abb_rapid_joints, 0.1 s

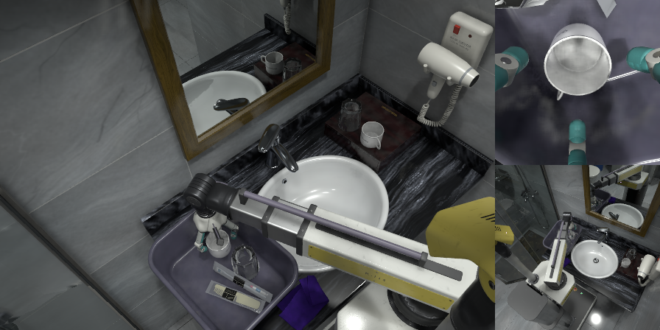R joints -26 72 72 0 -90 -19, 574 255 103, 0 -1 -100, 71 71 0, 92, tips 0 -54 147, 47 27 147, -47 27 146. Torso joints 702. Camera -29 465 1256, 52 -31 -80, -61 -78 -9
MoveAbsJ [-26.1,71.5,71.5,-0.4,-90.1,-18.7], vmax, fine, tool0;
g_MoveTo 91.9;
Set_thumb [0.0,-54.2,146.9];
Set_index [46.6,27.1,146.7];
Set_middle [-46.6,26.8,146.3];
Set_torso [702.4];

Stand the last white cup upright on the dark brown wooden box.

MoveAbsJ [-26.1,71.1,71.1,-0.4,-90.1,-18.7], vmax, fine, tool0;
g_MoveTo 92.4;
Set_thumb [0.0,-54.1,146.9];
Set_index [47.3,27.5,146.6];
Set_middle [-47.4,26.7,146.2];
Set_torso [693.8];
